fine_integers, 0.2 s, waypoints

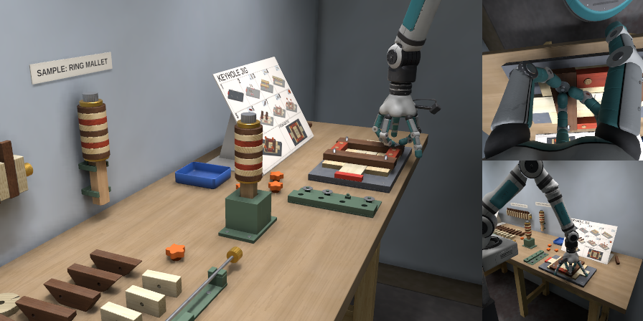R 387 -309 893, 0 0 -100, 87 49 0, 19, tips 0 -18 133, 93 -30 143, 11 14 133, -11 14 133, -101 -33 140. Base. Camera 182 1109 1309, 42 -85 -32, -90 -44 -1
38652,-30934,89257,-15792,-27116,28,1939,0,-1775,13256,9310,-3037,14271,1096,1378,13266,-1051,1428,13273,-10059,-3253,13951,0,0,0

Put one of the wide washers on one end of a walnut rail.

38689,-30901,89066,-15795,-27118,28,2155,0,-1874,13293,9322,-3029,14262,1196,1478,13266,-1151,1528,13273,-10052,-3241,13958,-8,-23,0
